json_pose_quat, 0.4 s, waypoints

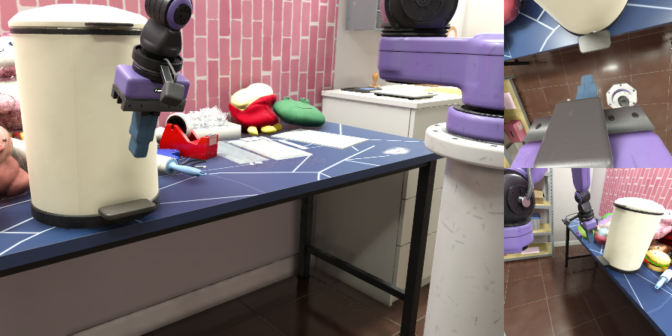R 470 -153 173, 31 -19 -93, -69 -72 -9, 0. Camera 203 514 335, 13 -95 -27, -99 -14 2
{"arm": {"position": [0.470, -0.153, 0.173], "rotation": [0.027, 0.908, -0.375, 0.184], "gripper": 0.000}}

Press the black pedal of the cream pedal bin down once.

{"arm": {"position": [0.510, -0.220, 0.111], "rotation": [0.027, 0.907, -0.376, 0.186]}}
